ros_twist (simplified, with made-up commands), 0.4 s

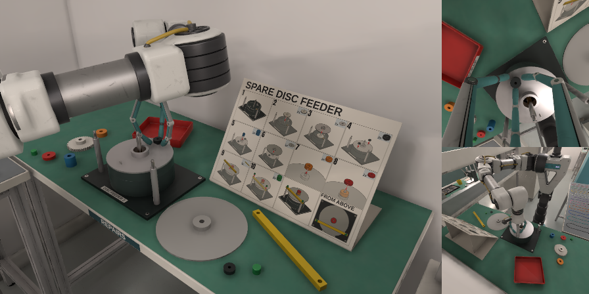R 547 -60 102, 0 0 -100, -89 -45 0, 32, tips 0 -23 200, 19 11 199, -19 11 199. Base. Camera -64 -774 627, 67 54 -51, 62 -78 0

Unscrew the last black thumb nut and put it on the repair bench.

twist: {linear: {x: -0.001, y: 0.000, z: 0.000}, angular: {x: 0.00, y: 0.00, z: -2.11}}
gripper: {position: 0.031}
thumb: {thumb_x: 0.000, thumb_y: 0.000, thumb_z: 0.000}
index: {index_x: 0.000, index_y: 0.000, index_z: 0.000}
middle: {middle_x: 0.000, middle_y: 0.000, middle_z: 0.000}
cmd_vel: {linear: {x: 0.000, y: 0.000}, angular: {z: 0.000}}
